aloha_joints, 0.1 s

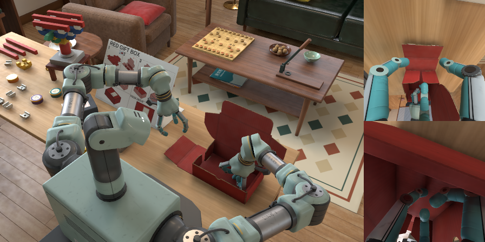R joints 80 26 -95 91 -121 77 54, 542 -56 758, 10 25 -96, -98 18 -6, 10, tips 0 1 146, 16 10 108, -16 10 109. L joints 96 50 -99 98 -105 83 60, 529 228 866, 9 -26 -96, 81 58 -8, 71, tips 0 44 147, 38 -22 147, -38 -22 147. Torso joints 276. Base. Camera -249 -412 1806, 59 46 -67, 62 -79 0
[1.669, 0.865, -1.735, 1.718, -1.829, 1.444, 1.041, 0.50, 0.000, 0.044, 0.147, 0.038, -0.022, 0.147, -0.038, -0.022, 0.147, 1.388, 0.462, -1.654, 1.585, -2.107, 1.338, 0.935, 0.07, 0.000, 0.001, 0.146, 0.016, 0.010, 0.108, -0.016, 0.010, 0.109, 0.276, 0.000, 0.000, 0.000]

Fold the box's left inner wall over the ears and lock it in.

[1.663, 0.888, -1.743, 1.706, -1.824, 1.431, 0.918, 0.50, 0.000, 0.044, 0.147, 0.038, -0.022, 0.147, -0.037, -0.021, 0.147, 1.373, 0.457, -1.660, 1.571, -2.109, 1.330, 0.933, 0.13, 0.000, -0.013, 0.153, 0.016, 0.010, 0.108, -0.016, 0.010, 0.108, 0.275, 0.000, 0.000, 0.000]
